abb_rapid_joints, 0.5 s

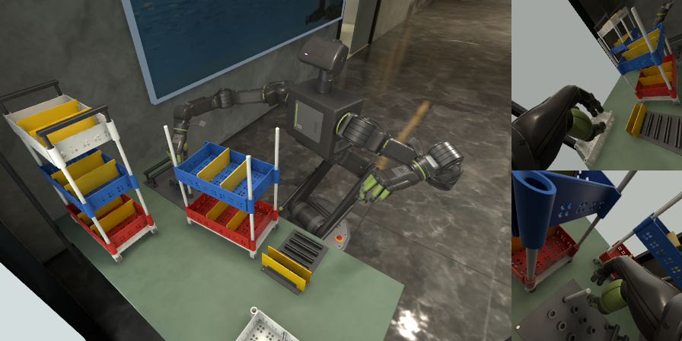R joints 72 51 -62 81 84 -66 -12, 586 -274 220, -1 0 -100, 80 59 -1, 25, tips 15 27 124, 23 67 126, 6 67 125, -10 40 66, -22 39 59. L joints 126 120 -81 117 118 -79 -22, 281 451 401, 35 -17 -92, -83 40 -39, 16, tips 15 -31 124, 24 -63 126, 6 -62 125, -10 -41 66, -21 -39 60. Torso joints 287. Base. Camera 876 738 1002, -43 -63 -64, -81 58 -2
T_ROB_R: MoveAbsJ [71.7,51.4,-61.8,81.2,83.8,-65.5,-11.6], vmax, fine, tool0;
T_ROB_R: g_MoveTo 25.0;
T_ROB_R: Set_thumb [15.1,26.9,124.1];
T_ROB_R: Set_index [23.5,66.9,125.6];
T_ROB_R: Set_middle [6.1,66.8,124.7];
T_ROB_R: Set_ring [-9.8,40.1,66.3];
T_ROB_R: Set_little [-21.5,38.9,59.5];
T_ROB_L: MoveAbsJ [126.1,120.1,-81.4,116.6,117.8,-78.8,-21.9], vmax, fine, tool0;
T_ROB_L: g_MoveTo 16.2;
T_ROB_L: Set_thumb [14.9,-31.3,124.3];
T_ROB_L: Set_index [24.0,-62.7,125.5];
T_ROB_L: Set_middle [6.0,-62.3,125.3];
T_ROB_L: Set_ring [-9.8,-40.6,66.2];
T_ROB_L: Set_little [-20.9,-39.4,59.5];
Set_torso [287.5];
Set_base [0.0,0.0,0.0];

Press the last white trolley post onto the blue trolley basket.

T_ROB_R: MoveAbsJ [68.9,51.6,-61.7,81.3,83.3,-62.6,-12.6], vmax, fine, tool0;
T_ROB_R: Set_thumb [14.8,26.4,124.0];
T_ROB_R: Set_index [23.5,66.8,125.6];
T_ROB_R: Set_middle [6.1,67.4,124.9];
T_ROB_R: Set_little [-21.4,38.8,59.6];
T_ROB_L: g_MoveTo 16.4;
T_ROB_L: Set_thumb [14.9,-30.8,124.2];
T_ROB_L: Set_index [24.2,-63.5,125.6];
T_ROB_L: Set_middle [6.0,-63.0,125.4];
T_ROB_L: Set_ring [-9.8,-40.6,66.3];
T_ROB_L: Set_little [-20.6,-39.5,59.6];
